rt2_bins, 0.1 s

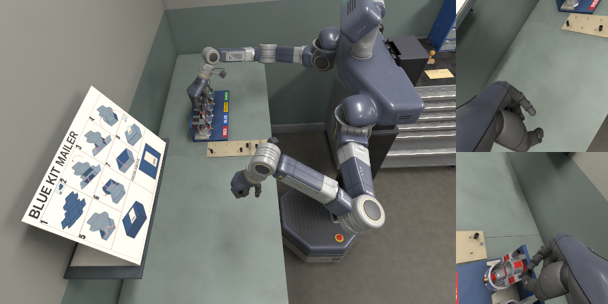R 646 -159 171, 2 2 -100, 69 72 2, 2, tips 15 34 124, 16 59 125, 7 44 67, -10 41 59, -22 41 53. L 419 372 241, -24 11 -96, -88 40 26, 12, tips 15 -27 124, 15 -65 125, 7 -43 74, -10 -40 66, -22 -39 60. Base. Camera 410 880 1074, 8 -64 -77, -100 -2 -9

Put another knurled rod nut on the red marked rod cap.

0 128 128 126 129 127 126 255 128 128 128 128 128 128 128 128 128 128 128 128 128 128 128 128 128 128 128 128 128 224 128 128 128 128 128 128 128 128 128 128 128 128 128 128 128 128 128 128
